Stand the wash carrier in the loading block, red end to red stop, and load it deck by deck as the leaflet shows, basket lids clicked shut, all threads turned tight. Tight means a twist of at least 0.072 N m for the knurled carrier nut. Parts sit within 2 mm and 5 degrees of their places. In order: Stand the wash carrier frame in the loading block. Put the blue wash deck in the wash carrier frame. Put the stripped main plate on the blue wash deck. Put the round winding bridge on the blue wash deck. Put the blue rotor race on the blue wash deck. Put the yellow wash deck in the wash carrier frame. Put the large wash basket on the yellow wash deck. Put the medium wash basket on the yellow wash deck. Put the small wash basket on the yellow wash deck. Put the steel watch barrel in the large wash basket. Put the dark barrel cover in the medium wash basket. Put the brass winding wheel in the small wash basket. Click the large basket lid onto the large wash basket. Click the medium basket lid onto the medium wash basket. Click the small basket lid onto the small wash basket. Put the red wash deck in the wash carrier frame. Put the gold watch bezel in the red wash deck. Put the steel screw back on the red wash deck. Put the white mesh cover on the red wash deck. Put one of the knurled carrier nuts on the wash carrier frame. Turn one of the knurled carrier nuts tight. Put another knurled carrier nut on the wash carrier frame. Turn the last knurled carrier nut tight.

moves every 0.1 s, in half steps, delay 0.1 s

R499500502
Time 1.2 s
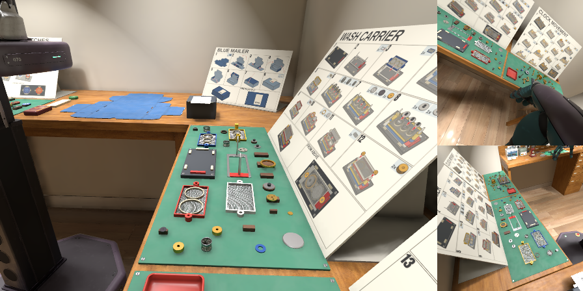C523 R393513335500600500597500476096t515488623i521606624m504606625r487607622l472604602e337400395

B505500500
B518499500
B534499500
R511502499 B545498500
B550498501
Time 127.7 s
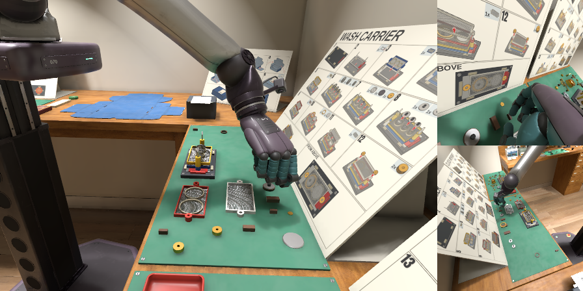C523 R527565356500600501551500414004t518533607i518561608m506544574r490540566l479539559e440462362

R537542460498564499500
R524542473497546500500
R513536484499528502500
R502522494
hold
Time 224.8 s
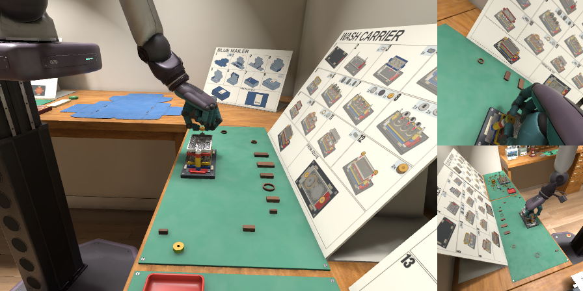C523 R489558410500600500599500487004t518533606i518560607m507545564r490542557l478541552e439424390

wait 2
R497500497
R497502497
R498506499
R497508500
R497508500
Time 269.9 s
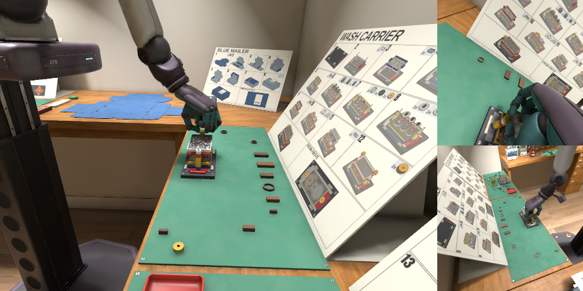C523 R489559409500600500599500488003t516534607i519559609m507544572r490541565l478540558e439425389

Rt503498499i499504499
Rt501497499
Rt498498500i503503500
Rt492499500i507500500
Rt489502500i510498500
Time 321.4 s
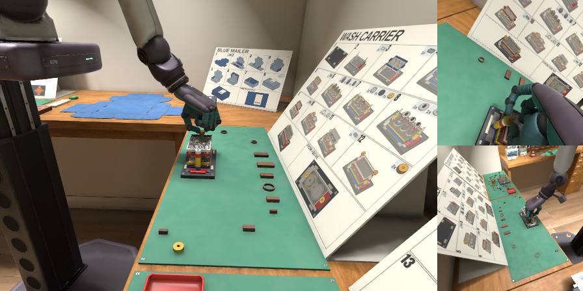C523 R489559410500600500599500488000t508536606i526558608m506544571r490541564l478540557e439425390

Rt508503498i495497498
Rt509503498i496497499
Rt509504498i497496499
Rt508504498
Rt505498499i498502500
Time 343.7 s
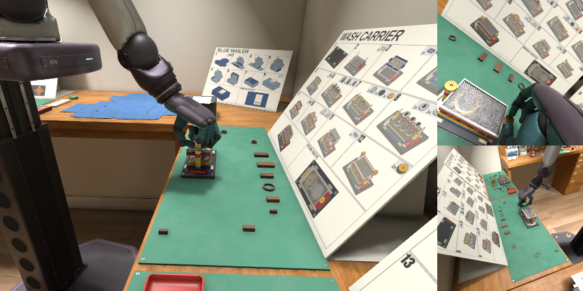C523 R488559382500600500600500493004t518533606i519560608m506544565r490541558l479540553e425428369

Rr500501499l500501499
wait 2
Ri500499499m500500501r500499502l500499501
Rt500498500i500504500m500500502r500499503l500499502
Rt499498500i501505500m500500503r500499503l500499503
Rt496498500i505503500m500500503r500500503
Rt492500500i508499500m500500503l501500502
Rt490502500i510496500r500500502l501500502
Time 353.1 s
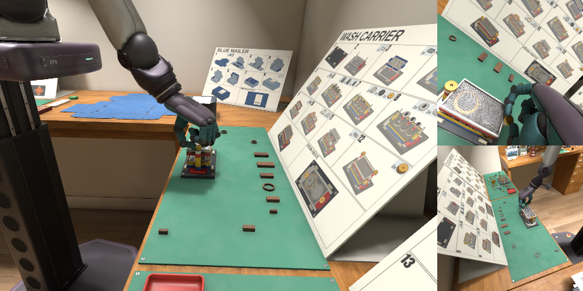C523 R488559382500600500600500493000t509537606i527557608m506544572r490540564l478540558e425428369

Rt506503498i495497498
Rt507503498i495497498
Rt507503498i495496498
Rt507504497
Rt506504497
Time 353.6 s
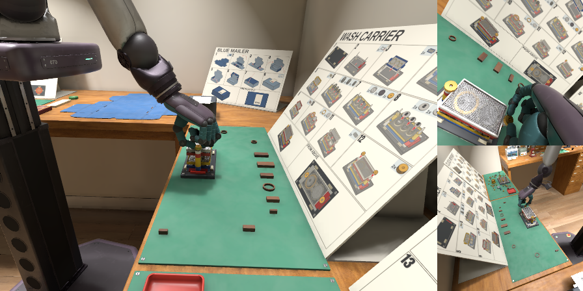C523 R488559382500600500600500493003t514534607i521560609m506544572r490540564l478540558e425428369

Rt504505497i499495497
Rt502499499i499502499
Rt501497499i499505499
Rt500497500i500505500
Rt495498500i504503500
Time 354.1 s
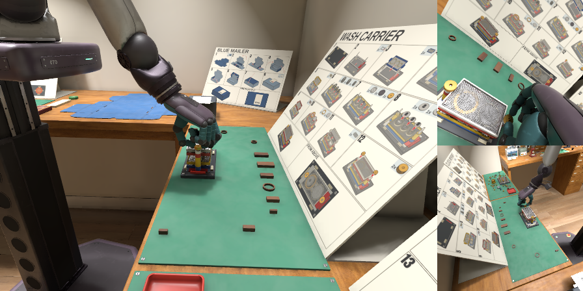C523 R488559382500600500600500493005t519533605i518562607m506544572r490540564l478540558e425428369

Rt491501500i509499500
Rt488502500i510496500
Rt491503500i507495500
Rt497504500i502494499
Rt503506500i498493499
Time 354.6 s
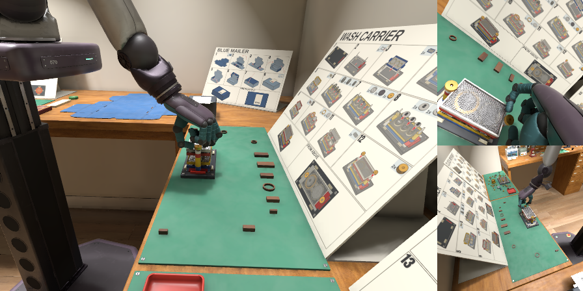C523 R488559382500600500600500493005t508532606i528561608m506544572r490540564l478540558e425428369

Rt505507499i496493498
Rt505505499i496495499
hold
Rt505503498i496496498
Rt506503498
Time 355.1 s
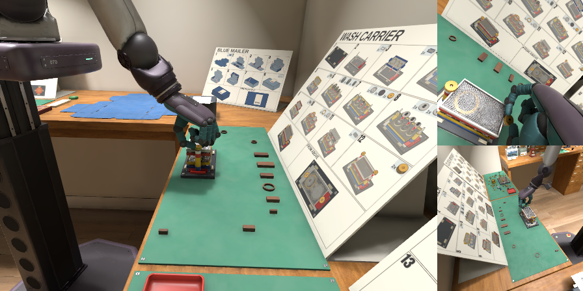C523 R488559382500600500600500493000t509536607i527557608m506544572r490540564l478540558e425428369

Rt506503497i495497497
Rt506504497i495497497
Rt506504497i495496497
Rt506504498
hold
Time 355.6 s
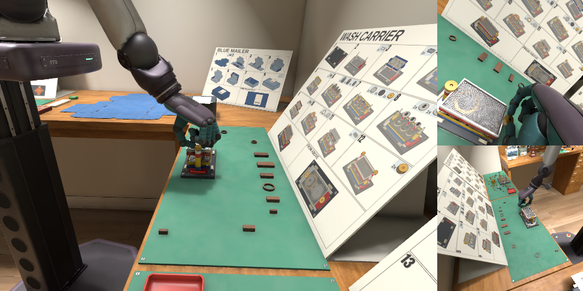C523 R488559382500600500600500493003t515534606i520560608m506544572r490540564l478540558e425428369

Rt503499500i499501500
Rt502498500i499504500
Rt501497500i499505500
Rt497498500i502503500
Rt492499500i507500500
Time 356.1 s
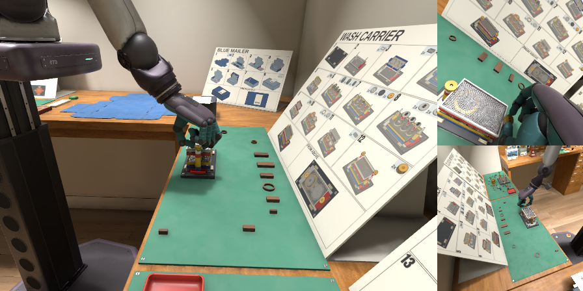C523 R488559382500600500600500493006t519532606i518563608m506544572r490540564l478540558e425428369

Rt489501500i511497500
Rt489502500i509496500
Rt495504499i504495499
Rt501506499i499494498
Rt505507499i496493498
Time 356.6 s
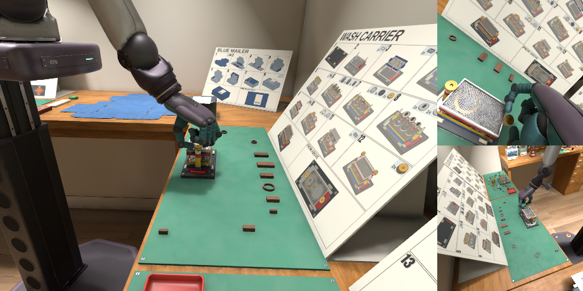C523 R488559382500600500600500493004t506533606i529560608m506544572r490540564l478540558e425428369

Rt506506499i496494498
Ri497496499
Rt505503498i497496498
Rt505503498i496496498
Rt506503498i495497498
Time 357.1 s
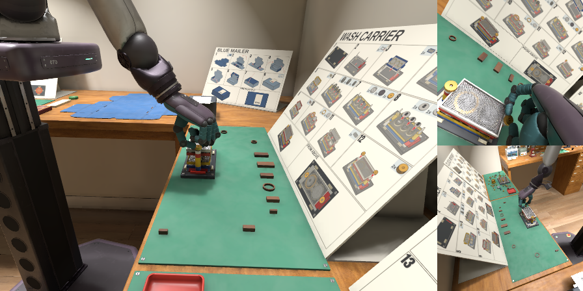C523 R488559382500600500600500493000t510536606i527557608m506544572r490540564l478540558e425428369

Rt507503498i495497498
Rt507504498i496496498
Rt506504498i496496498
Rt506504498
Rt504499499i498500499
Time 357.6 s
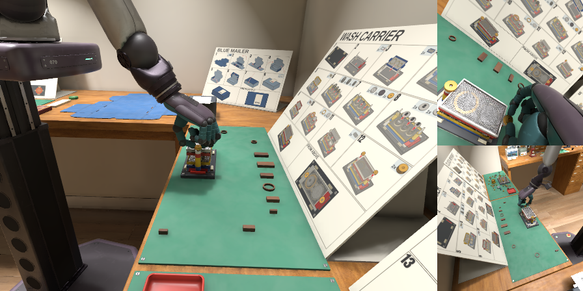C523 R488559382500600500600500493003t516534606i520560608m506544572r490540564l478540558e425427369

Rt503499499i500502499
Rt502497499i500505499
Rt499498500i501504500
Rt495499500i505502500
Rt490501500i509498500
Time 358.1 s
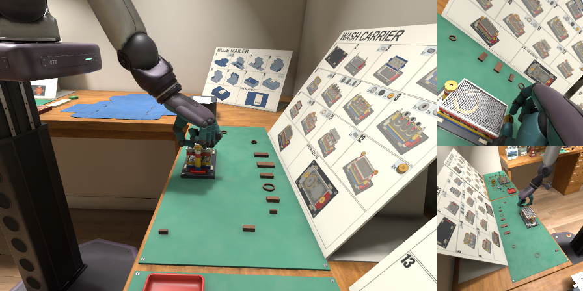C523 R488559382500600500600500493008t519531605i518564607m506544572r490540564l478540558e425428369

Rt488502500i510496500
Rt492503500i506495500
Rt498504500i501494499
Rt503507500i497493499
Rt505507499i496493498
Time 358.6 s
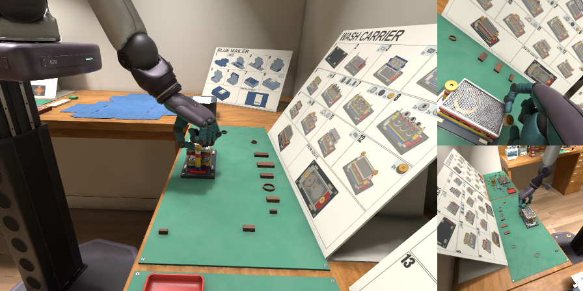C523 R488559382500600500600500493003t507534606i529559607m506544572r490540564l478540558e425428369

Rt505504499
Ri496496498
Rt506503498
Rt506503498i495497498
Rt506504498i495497498
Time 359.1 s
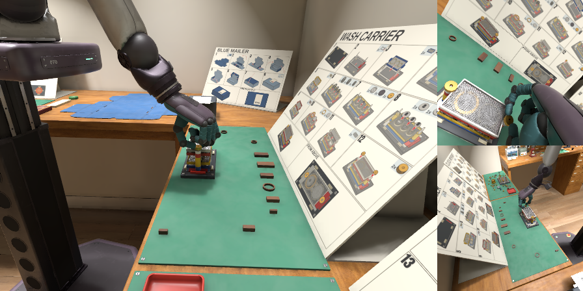C523 R489559382500600500600500493001t510535607i526558608m506544572r490540564l478540558e425428369

Rt507504497i495496497
Rt507504497i496495497
hold
hold
Rt502499500i499501500
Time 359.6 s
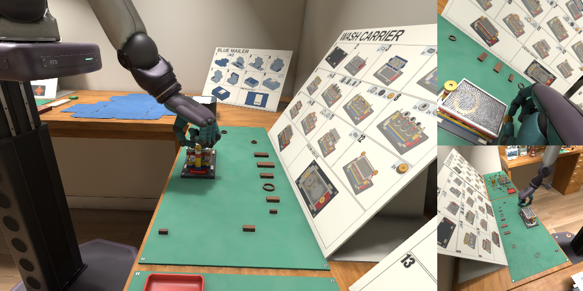C523 R488559382500600500600500493003t518534606i519560608m506544572r490540564l478540558e425428369

Rt502497500i499504500
Rt500497500i499505500
Rt496498500i503503500
Rt491500500i508500500
Rt489502500i511497500
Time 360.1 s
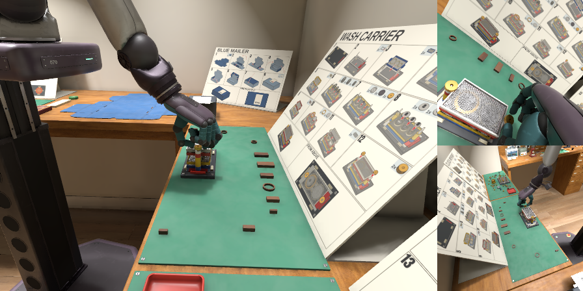C523 R488559382500600500600500493008t518531606i518564608m506544572r490540564l478540558e425428369

Rt491503500i508495499
Rt496504500i503495499
Rt501506499i498494498
Rt504507498i495493498
Rt505505499
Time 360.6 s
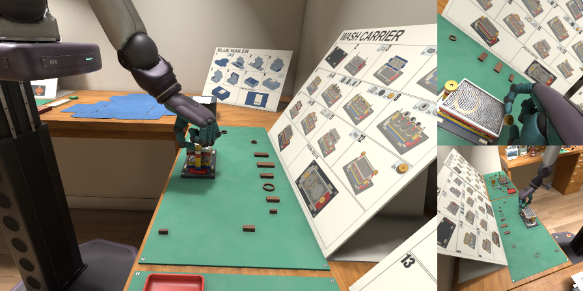C523 R488559382500600500600500493001t508535606i528558607m506544572r490540564l478540558e425428369

hold
Rt505503498i497496498
Rt506503498i497496498
Rt507503498i496497498
Ri495497498
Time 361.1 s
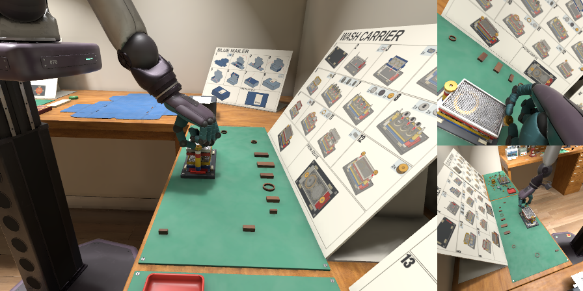C523 R489559382500600500600500493001t511535606i525558608m506544572r490540564l478540558e425428369

Rt506504497
Rt506504497i496496497
hold
Rt503499500i498500500
Rt502498500i499503500
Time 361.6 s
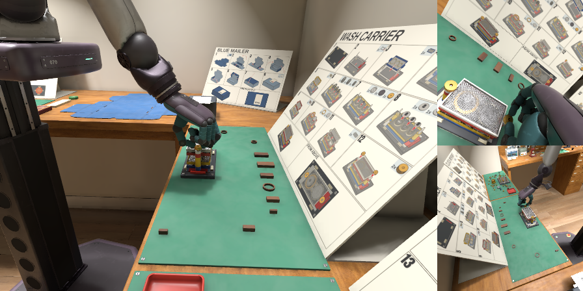C523 R488559382500600500600500493003t517534606i518560608m506544572r490540564l478540558e425428369

Rt502497500i500504500
Rt499497500i502504500
Rt494499500i506501500
Rt489501500i510498500
Rt489503500i510496500
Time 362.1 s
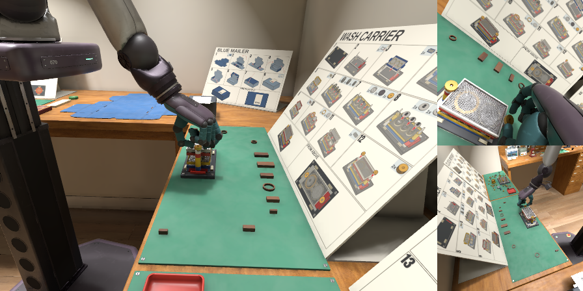C523 R488559382500600500600500493008t517531606i520564608m506544572r490540564l478540558e425428369

Rt493503500i505495499
Rt499505500i500494499
Rt504507499i496493498
Rt505507498i496493498
Rt505504499i497496499
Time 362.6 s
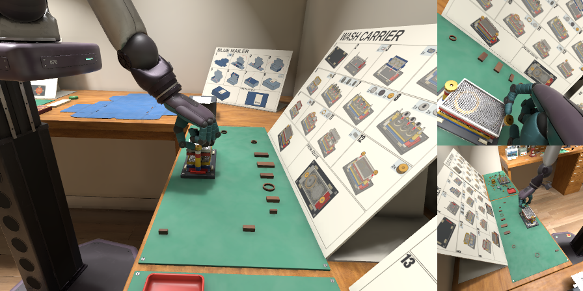C523 R488559382500600500600500493000t508536606i528557607m506544572r490540564l478540558e425428369

Ri497496498
Rt506503498i496497498
Rt506503498i495497498
Rt507503498i495497498
Rt507503497i495496497
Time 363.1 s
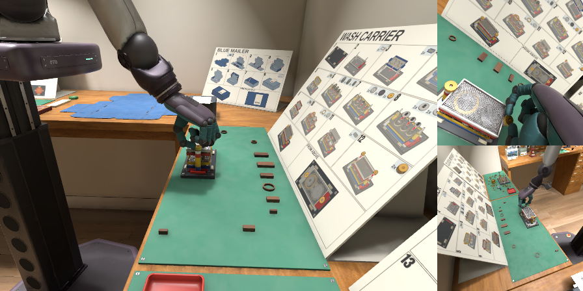C523 R489559382500600500600500493001t511535607i525558608m506544572r490540564l478540558e425428369

Rt507504497
Rt506504497i497495497
hold
Rt502499500i499502500
Rt501497499i499504500
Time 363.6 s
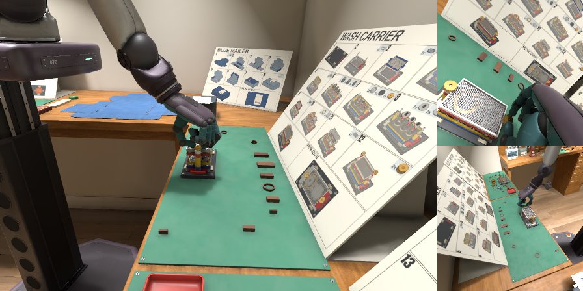C523 R488559382500600500600500493003t518534606i518560608m506544572r490540564l478540558e425428369

Rt500497500i500504500
Rt496498500i505503500
Rt491501500i509499500
Rt489502500i511497500
Rt491503500i507495500
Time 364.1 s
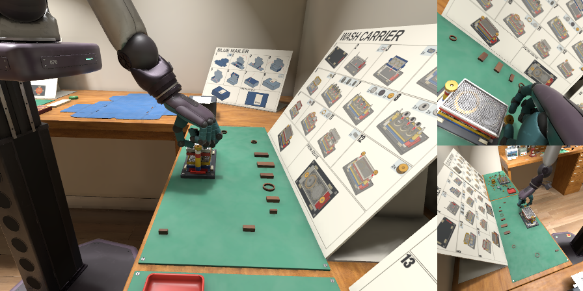C523 R488559382500600500600500493008t515531606i522564608m506544572r490540564l478540558e425428369

Rt497504500i502495499
Rt502506499i497493498
Rt505507499i496493498
Rt505505499i496495499
hold
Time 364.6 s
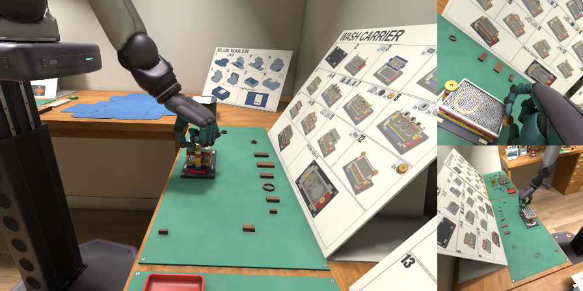C523 R488559382500600500600500493000t508536606i528557607m506544572r490540564l478540558e425428369

Rt505503498i496496498
Rt506503497i496496497
Rt506504497i495496497
Rt506504497i495496497
Rt506504497i496496497
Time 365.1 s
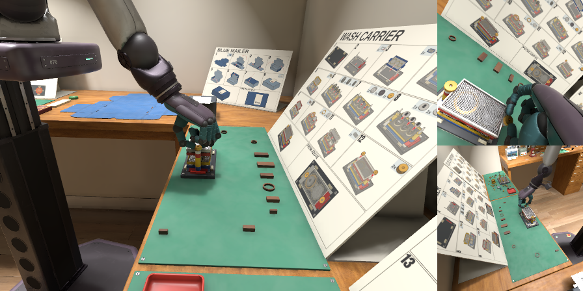C523 R489559382500600500600500493002t513534607i524559608m506544572r490540564l478540558e425428369

Rt505504497i497495497
Rt505505498
Rt502499500i498501500
Rt502498500i499504500
Rt501497500i499505500
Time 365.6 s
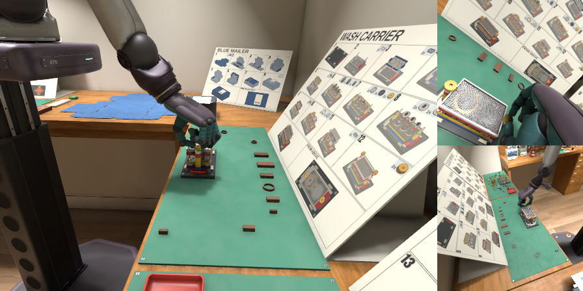C523 R488559382500600500600500493003t518533606i518560608m506544572r490540564l478540558e425428369

Rt498498500i503504500
Rt492499500i507500500
Rt489501500i511497500
Rt489502500i509496500
Rt495504500i504495499
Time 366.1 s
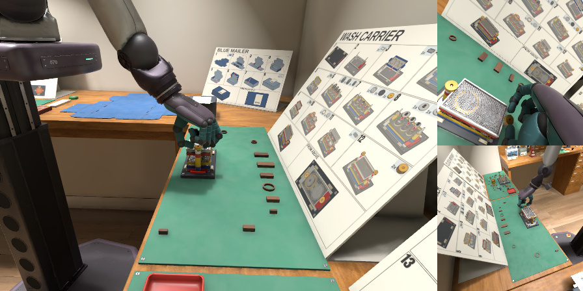C523 R488559382500600500600500493008t512531606i525563608m506544572r490540564l478540558e425428369

Rt501506499i499494498
Rt505508499i496492498
Rt505506499i496494499
hold
Rt505503498i496497498
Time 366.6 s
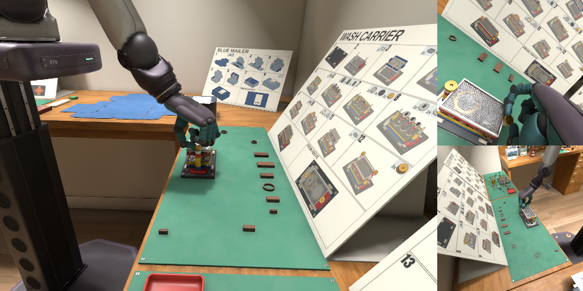C523 R488559382500600500600500493000t509537606i527557608m506544572r490540564l478540558e425428369

Rt506503498
Rt506503497i495497497
R497502500t507503498
Rt507504498i496496498
Rt507504498i497496498
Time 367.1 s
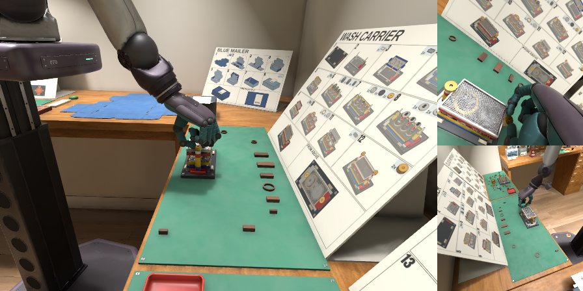C523 R489559382500600500600500493002t513535606i523559608m506544572r490540564l478540558e425428369

Ri497495498
Rt504499500i498500500
Rt502499499i498502499
Rt501497499i499505500
Rt499498500i501504500
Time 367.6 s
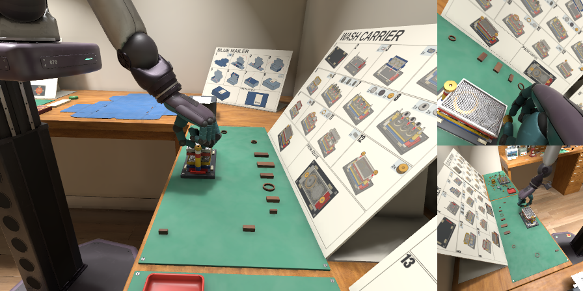C523 R489559382500600500600500493004t519533606i518560608m506544572r490540564l478540558e425428369

Rt495499500i505502500
Rt490501500i509498500
Rt489502500i511496500
Rt492503500i506495500
Rt498505500i501494499
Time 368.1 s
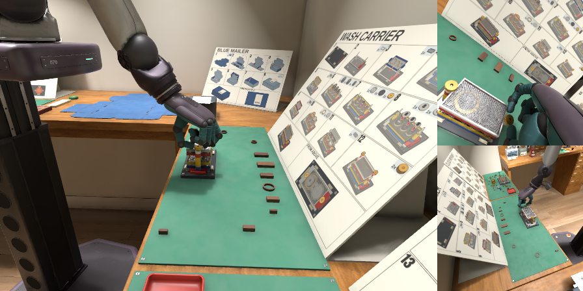C523 R488559382500600500600500493006t510532606i526562608m506544572r490540564l478540558e425428369

Rt503507499i496493498
Rt505507499i496493498
Rt505504499
Ri497496498
Rt506503498i496496498
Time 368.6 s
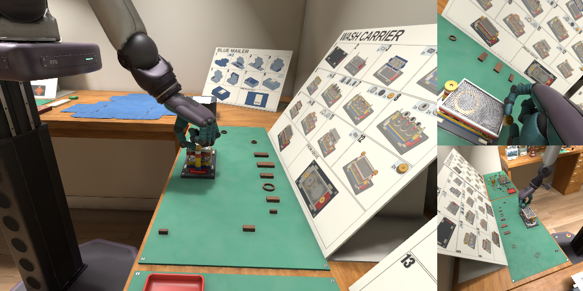C523 R488559382500600500600500493000t508537606i527557608m506544572r490540564l478540558e425428369

Rt506503498i495497498
Rt507503497i495497497
Rt507504497i495496497
Rt507504497
Ri497495497
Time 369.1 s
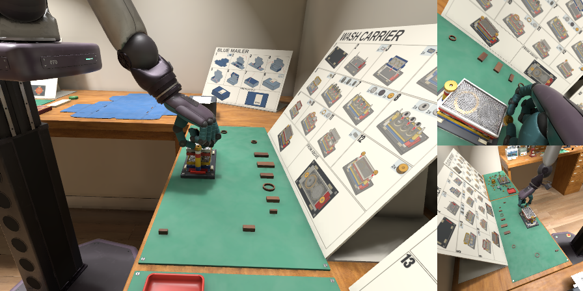C523 R488559382500600500600500493003t514534607i522560608m506544572r490540564l478540558e425428369

Rt504505498i499495498
Rt502499500i499501500
Rt502497500i499504500
Rt501497500i500505500
Rt497498500i503503500
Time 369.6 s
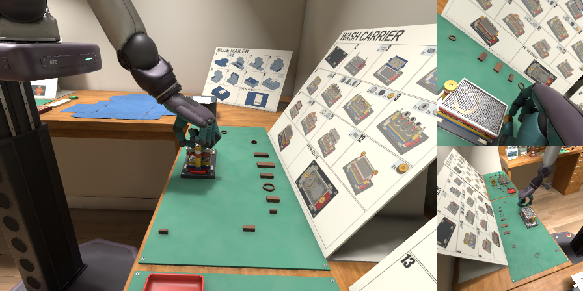C523 R488559382500600500600500493004t519533606i518561608m506544572r490540564l478540558e425428369

Rt491500500i508500500
Rt488502500i510497500
Rt490503500i508495499
Rt496504500i503495499
Rt502506499i499493498
